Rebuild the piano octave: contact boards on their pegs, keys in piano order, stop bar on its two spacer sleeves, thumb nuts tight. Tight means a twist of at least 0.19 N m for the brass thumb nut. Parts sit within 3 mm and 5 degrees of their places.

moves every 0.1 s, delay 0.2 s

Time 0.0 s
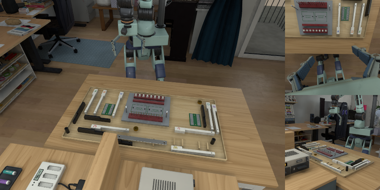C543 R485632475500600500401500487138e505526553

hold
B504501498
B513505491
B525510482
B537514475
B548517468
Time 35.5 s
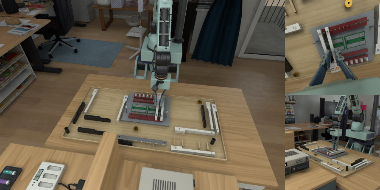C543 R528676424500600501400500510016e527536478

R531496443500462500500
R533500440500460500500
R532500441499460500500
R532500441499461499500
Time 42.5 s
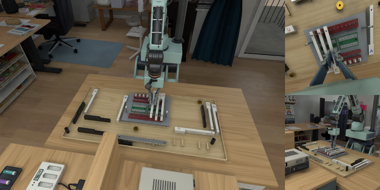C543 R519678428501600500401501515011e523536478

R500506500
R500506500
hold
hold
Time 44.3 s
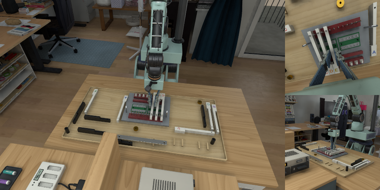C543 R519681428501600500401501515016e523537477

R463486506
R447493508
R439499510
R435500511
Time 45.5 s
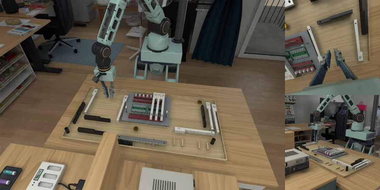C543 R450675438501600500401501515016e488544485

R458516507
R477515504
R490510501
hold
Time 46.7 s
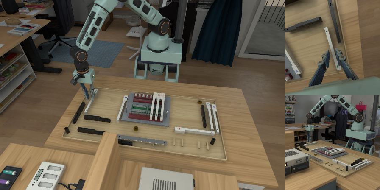C543 R427683442501600500401501515024e476553484

R500508500
R500505500
hold
hold
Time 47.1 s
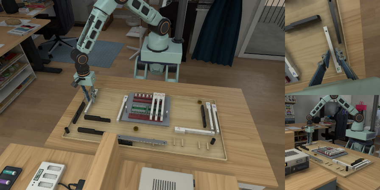C543 R427687442501600500401501515024e475555483

R500500500500500500476
hold
hold
hold
hold
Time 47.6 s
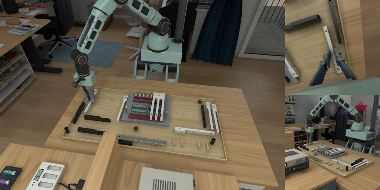C543 R427687442501600500401501515012e475556483

hold
R500499500
R501495500
R503488499
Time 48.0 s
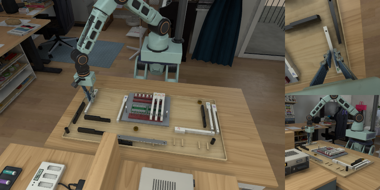C543 R427687442501600500401501515011e475556483

R515476497
R531465495
R548462492
R559468490
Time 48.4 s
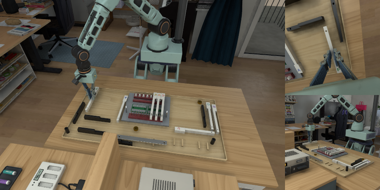C543 R431680441500600499401501516011e478552484

R565480489
R565492490
R565499489
R565500489
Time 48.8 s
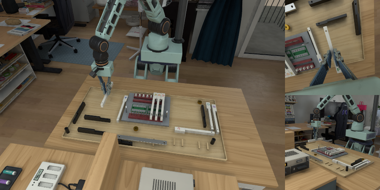C543 R457668437500600499401500515011e495538488

R566500489
R565500489500500500500
R565500489
R562500489
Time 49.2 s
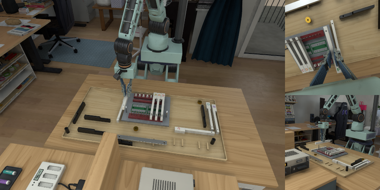C543 R490668432500600500401500515011e512533487

R555503490
R542506493
R523507496
R510506498
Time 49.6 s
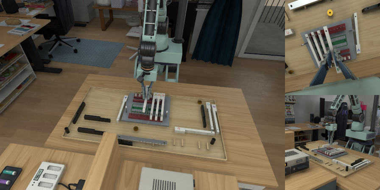C543 R512669429499600500401499515011e520532486

R502504500
hold
R499500500
hold
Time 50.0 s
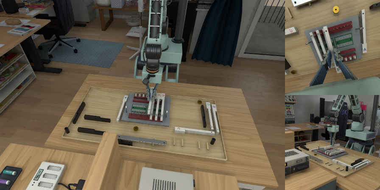C543 R516671428500600500401500515011e522533484

hold
R500500500
R500501500
R500503500
R499504500
R500503500
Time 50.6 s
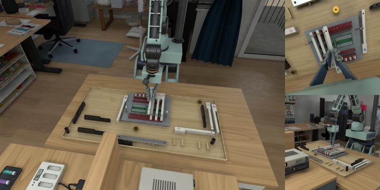C543 R516672428500600500401500515011e521533483

R500503500
R500503500
R500504500
R500505500
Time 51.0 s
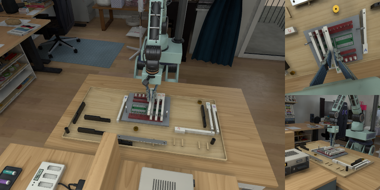C543 R516673428500600500401500515011e521534482

R500506500
R500505500
R500505500
R500505500
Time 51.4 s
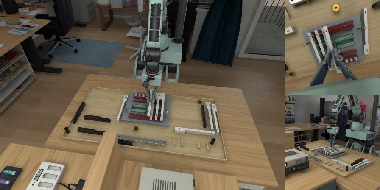C543 R516675428500600500401500515011e521535481

R500506500
R500506500
R500506500
R500505500
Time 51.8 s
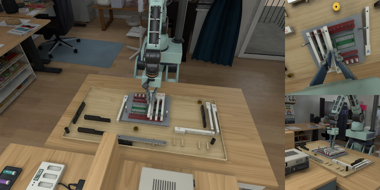C543 R516678428500600500401500515011e521536479

R500505500
hold
hold
R500500500
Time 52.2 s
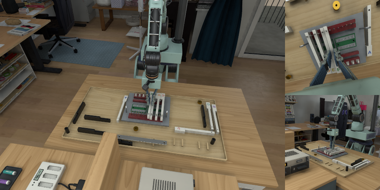C543 R516680428500600500401500515011e521537477

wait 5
R500500500500500500510
R500500500500500500505
hold
hold
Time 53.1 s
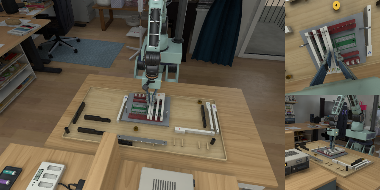C543 R515680428500600500401500515017e520537478

R503499500
R507496499
R519493496
R537491492
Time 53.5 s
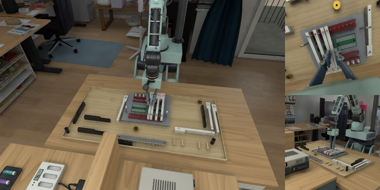C543 R516679428500600500401500515016e521537478

R553493489500499500500
R563496488
R565500487
R568500486
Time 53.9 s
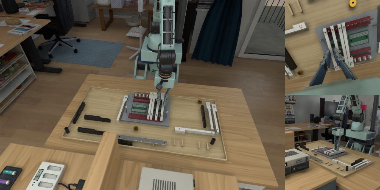C543 R538676424500600500401500515016e532536478

R566500487500499500500
R567500487
R565502487499499499500
R560505488
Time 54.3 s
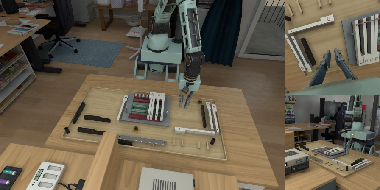C543 R568676419499600501401499514016e546541474

R547506491
R530507494
R514505497
R504503499
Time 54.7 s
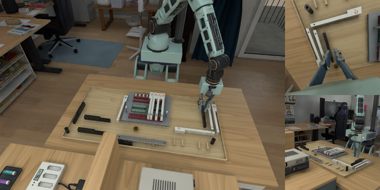C543 R587678415500600500401500513016e556546471

hold
hold
hold
R500503500500500500507
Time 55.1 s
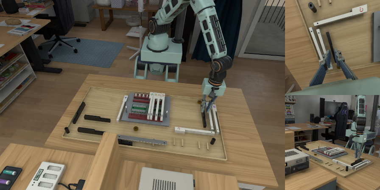C543 R589679415500600500401500513016e558548470

R500507499
R500512499
R500513500
R500511501
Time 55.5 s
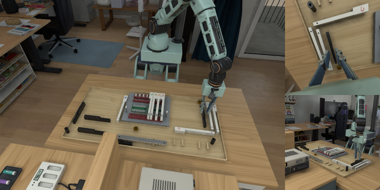C543 R589681415500600500401500513023e558549469

R500507500
R500503500
hold
R500500500
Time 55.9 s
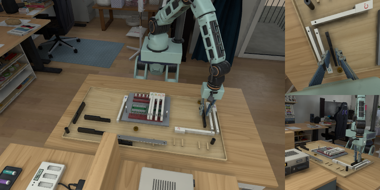C543 R589686415500600500401500513023e559551467

hold
R500500500500500500477
hold
hold
hold
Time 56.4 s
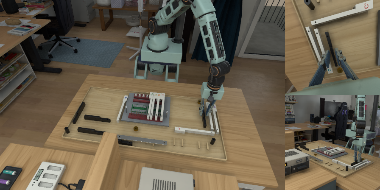C543 R589686415500600500401500513018e559551467

hold
hold
R499499500
R495495501
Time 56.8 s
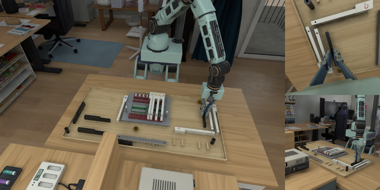C543 R589686415500600500401500513010e559551467

R487488502
R469474505
R452463507
R441463510501501500500
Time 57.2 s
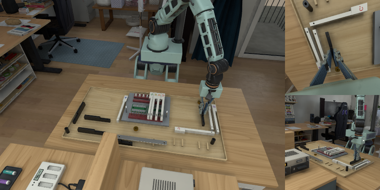C543 R583680416500600499401500513010e554546471

R434469511
R432482511501501500500
R434493511
R436499510501501501500
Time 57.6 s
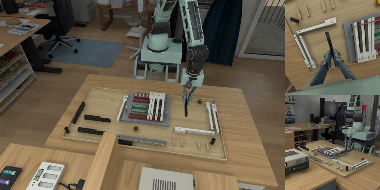C543 R555667420501600499401501514010e538535481

R442500509
R458503506
R476506504
R490507502
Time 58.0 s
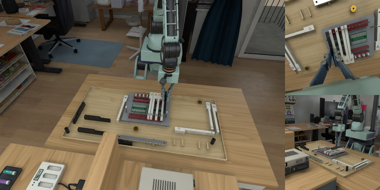C543 R531667423501600500401501515010e529533484

R497507500
hold
hold
hold
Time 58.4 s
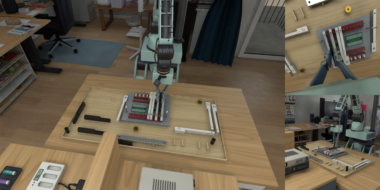C543 R529670423500600500401500515010e528534482

R500500500
R500501498
R501502496
R501502495499501500500
R501502497
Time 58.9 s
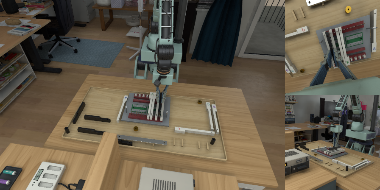C543 R529670423500600500401500515010e528534482

hold
R500501500
R500502500
R500503500
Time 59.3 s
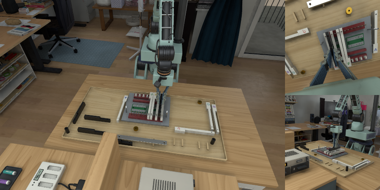C543 R529670422500600499401500516010e528534481

R500504500
R500504499
R500505499
R500505500
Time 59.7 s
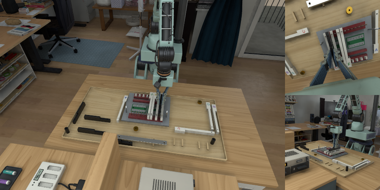C543 R529672422500600499401500516010e528535480

R500506500
R500506500
R500506500
R500505500
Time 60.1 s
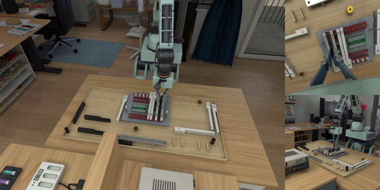C543 R529674422500600499401500516010e528536478

R500505500
R500505500
R500506500
R500506500
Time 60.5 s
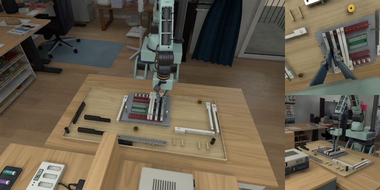C543 R529676422500600499401500516010e528537477

R500505500
R500504500
hold
hold
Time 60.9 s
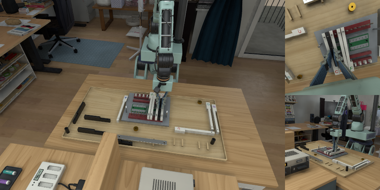C543 R529679422500600499401500516010e528538475

hold
R500500500500500500510
R500500500500500500505
hold
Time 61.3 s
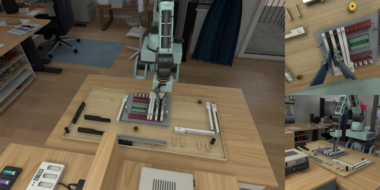C543 R529679422500600499401500516010e528538475

hold
R500499500
R500495500
R502489501
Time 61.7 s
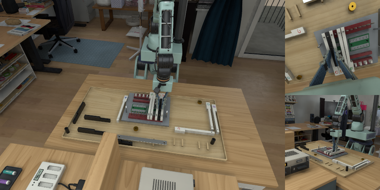C543 R529679422500600499401500516015e528538475

R508485502
R520486504
R539492509
R553498512
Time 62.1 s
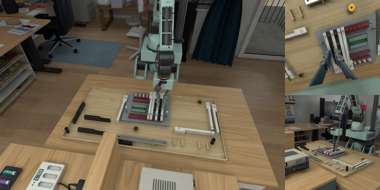C543 R530675422500600499401501516015e529536478

R562500514
R564500514
R566500515
R566501515
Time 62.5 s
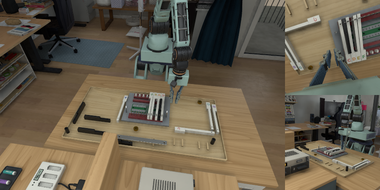C543 R555673428500600499401500516015e542534482

R566501514
R562505514
R559515514501499499500
R548521511
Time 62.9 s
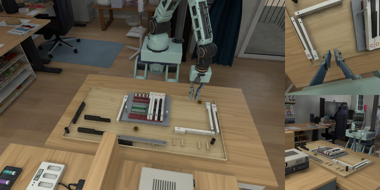C543 R580674434500600499401500516015e552536484

R530518506
R515511503
R505505501
hold
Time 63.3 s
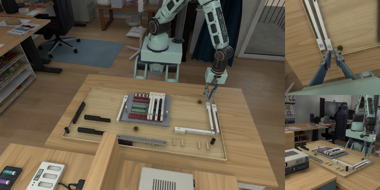C543 R600681439500600500401500515015e565542482

hold
hold
R500499500500500500520
hold
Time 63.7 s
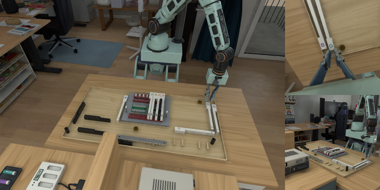C543 R602682439500600500401500515015e566543481

hold
hold
hold
hold
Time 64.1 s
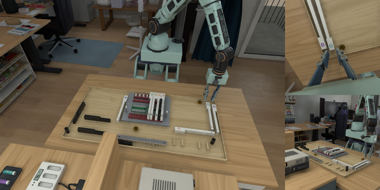C543 R602682439500600500401500515035e566543481

R500502500
R500505499
R500507499
R500510499
R500511500
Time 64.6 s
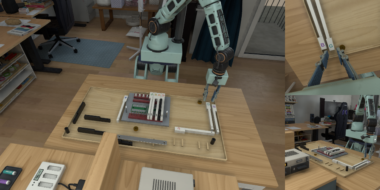C543 R602683439500600500401500515035e566544481

R500509500
R500505500
hold
hold
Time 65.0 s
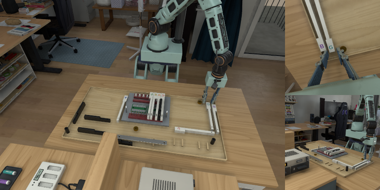C543 R602687439500600500401500515035e567546479

hold
R500500500500500500465
hold
hold
hold
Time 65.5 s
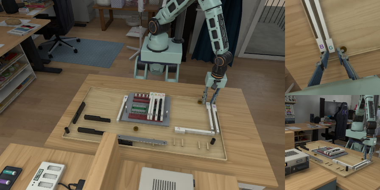C543 R602687439500600500401500515028e568546478

hold
hold
hold
R499500501
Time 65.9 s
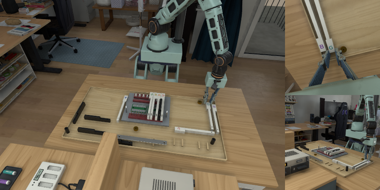C543 R602687439500600500401500515021e568546478

R497500501500501500500
R496500501500502500500
R496500500
R496500500500501500500
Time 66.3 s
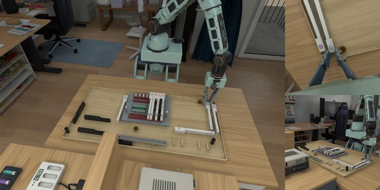C543 R601687439500600500401500516021e567546479

R497499501
hold
R500500500
hold
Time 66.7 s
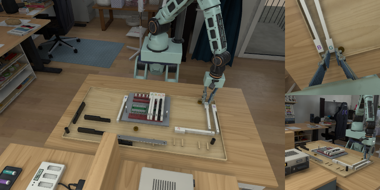C543 R600687440500600500402500518021e567545479

hold
R500500500500500500510
R500500500499500500507
hold
R500500500500500500500
R500498499
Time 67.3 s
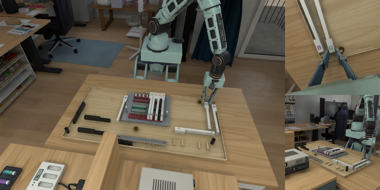C543 R600687440500600499402501518028e567545479

R500494497
R499488490
R495482474
R492483459
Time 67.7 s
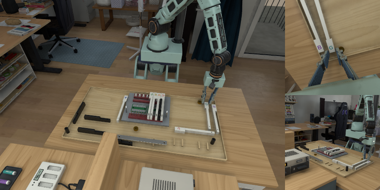C543 R600686439500600500402501518028e566545479

R491493449
R491502450
R494506467
R497504483
